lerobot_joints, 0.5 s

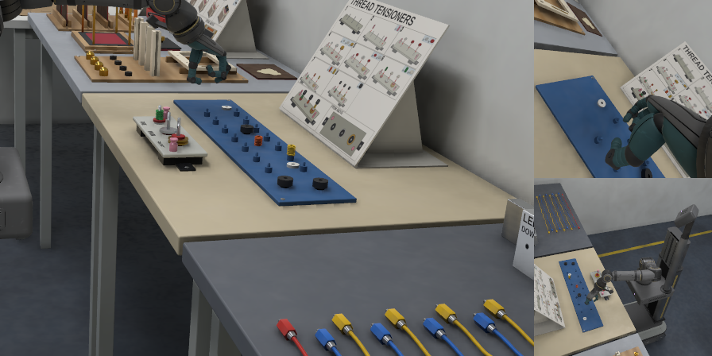R joints 102 -60 88 94 81 56 -35, 554 188 75, 3 0 -100, 98 21 3, 19, tips 13 17 90, 14 61 92, 5 36 62. Torso joints 439. Base. Camera 35 -1536 470, 34 89 -31, 94 -33 8
{"j1.pos": 102.0, "j2.pos": -60.2, "j3.pos": 87.6, "j4.pos": 93.8, "j5.pos": 80.7, "j6.pos": 56.4, "j7.pos": -34.8, "grip.pos": 23, "thumb_x.pos": 13.5, "thumb_y.pos": 17.2, "thumb_z.pos": 90.5, "index_x.pos": 14.1, "index_y.pos": 60.9, "index_z.pos": 91.7, "middle_x.pos": 4.8, "middle_y.pos": 36.4, "middle_z.pos": 62.2, "t1.pos": 438.6, "forward.pos": 0.0, "left.pos": 0.0, "turn_left.pos": 0.0}

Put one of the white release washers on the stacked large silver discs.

{"j1.pos": 115.5, "j2.pos": -67.0, "j3.pos": 95.8, "j4.pos": 70.9, "j5.pos": 81.8, "j6.pos": 55.6, "j7.pos": -24.9, "grip.pos": 24, "thumb_x.pos": 13.5, "thumb_y.pos": 16.4, "thumb_z.pos": 91.1, "index_x.pos": 14.1, "index_y.pos": 61.0, "index_z.pos": 91.6, "middle_x.pos": 4.8, "middle_y.pos": 36.4, "middle_z.pos": 62.3, "t1.pos": 438.6, "forward.pos": 0.0, "left.pos": -0.1, "turn_left.pos": 0.0}
